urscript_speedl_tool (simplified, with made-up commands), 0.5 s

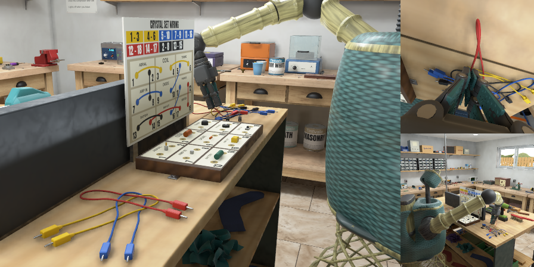R 57 290 1438, 34 93 -14, 37 0 93, 2. Base. Camera 1219, 0 27 96, 100 -2 0

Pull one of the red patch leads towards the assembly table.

speedl(in_tool([0.023, 0.001, 0.007, 0.02, 0.04, 0.03]), a=5)
rq_move(255)
set_base([0.000, 0.000, 0.000])
